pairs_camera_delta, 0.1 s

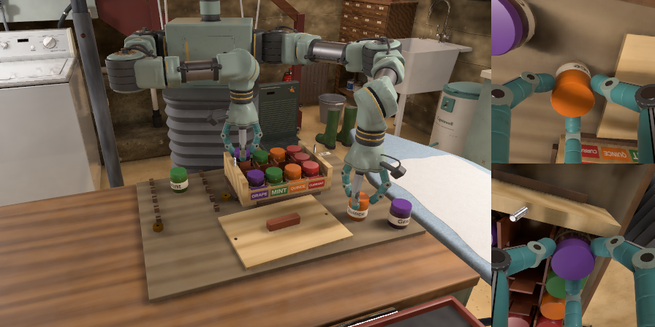R -9 -33 1017, 1 88 47, -5 -47 88, 41, tips 0 -29 146, 25 14 146, -24 14 146. L 270 82 856, 1 88 47, -53 40 -74, 43, tips 0 29 146, 26 -15 146, -26 -15 146. Base. Camera 549, -1 -88 -47

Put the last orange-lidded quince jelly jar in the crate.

R: position x=-1 y=-8 z=-5 grip=+5 thumb thumb_x=+0 thumb_y=-3 thumb_z=+0 index index_x=+3 index_y=+2 index_z=+0 middle middle_x=-3 middle_y=+2 middle_z=+0 | L: position x=+0 y=+1 z=+0 rotation rx=+0.1 ry=+0.3 rz=+0.3 grip=-3 thumb thumb_x=+0 thumb_y=+1 thumb_z=+0 index index_x=-4 index_y=+2 index_z=+0 middle middle_x=+3 middle_y=+2 middle_z=+0 | base forward=+0 left=+0 turn_left=+0.0
